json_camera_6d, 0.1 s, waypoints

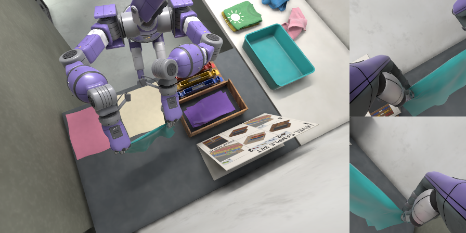R -195 120 692, -20 54 82, 51 77 -38, 0, tips 14 37 125, 17 50 125, 7 45 63, -10 43 55. L -29 24 743, -11 48 87, -38 -83 41, 0, tips 17 -46 122, 17 -60 124, 7 -45 63, -10 -43 56. Base. Camera 933, 4 -32 -95
{"right": {"position": [-0.195, 0.120, 0.692], "rotation": [0.840, -0.341, 0.422, 0.507, 0.772, -0.384], "gripper": 0.000, "thumb": [0.014, 0.037, 0.125], "index": [0.017, 0.050, 0.125], "middle": [0.007, 0.045, 0.063], "ring": [-0.010, 0.043, 0.055]}, "left": {"position": [-0.029, 0.024, 0.743], "rotation": [-0.917, 0.287, -0.277, -0.383, -0.828, 0.410], "gripper": 0.000, "thumb": [0.017, -0.046, 0.122], "index": [0.017, -0.060, 0.124], "middle": [0.007, -0.045, 0.063], "ring": [-0.010, -0.043, 0.056]}, "base": [0.000, 0.000, 0.000]}

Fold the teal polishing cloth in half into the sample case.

{"right": {"position": [-0.197, 0.123, 0.693], "rotation": [0.840, -0.341, 0.421, 0.506, 0.772, -0.385], "gripper": 0.000, "thumb": [0.018, 0.061, 0.115], "index": [0.022, 0.027, 0.113], "middle": [0.007, 0.045, 0.063], "ring": [-0.010, 0.043, 0.056]}, "left": {"position": [-0.031, 0.026, 0.743], "rotation": [-0.918, 0.286, -0.275, -0.381, -0.830, 0.408], "gripper": 0.000, "thumb": [0.019, -0.069, 0.110], "index": [0.020, -0.035, 0.113], "middle": [0.007, -0.045, 0.063], "ring": [-0.010, -0.043, 0.056]}, "base": [-0.049, 0.018, 0.087]}
